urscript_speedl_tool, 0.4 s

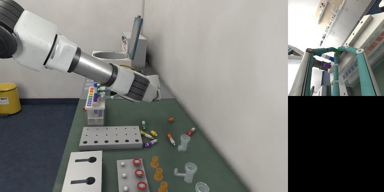R -212 384 892, -97 17 -17, 17 98 5, 14, tips 0 -12 198, 12 7 199, -13 7 199. Base. Camera 541, 3 40 91, 100 -8 0

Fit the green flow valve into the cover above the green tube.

speedl(in_tool([0.000, 0.000, 0.000, 0.00, 0.00, 0.00]), a=5)
rq_move(235)
set_thumb([0.000, -0.023, 0.007])
set_index([0.056, 0.020, 0.023])
set_middle([-0.055, 0.018, 0.020])
set_base([0.000, 0.000, 0.000])
